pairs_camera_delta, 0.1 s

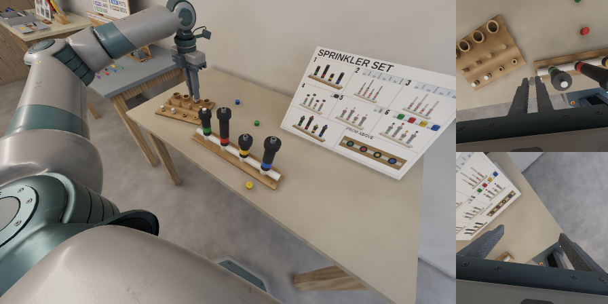R 566 -87 271, 0 64 77, 9 77 -64, 128. L -137 -234 687, 0 63 77, 76 51 -41, 16. Base. Camera 571, 0 -64 -77

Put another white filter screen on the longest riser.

R: position x=+0 y=+0 z=+0 rotation rx=+0.0 ry=-0.1 rz=+0.1 | L: position x=+43 y=+14 z=-50 rotation rx=-0.6 ry=-2.3 rz=-3.2 grip=-3 | base forward=+0 left=+0 turn_left=+0.0
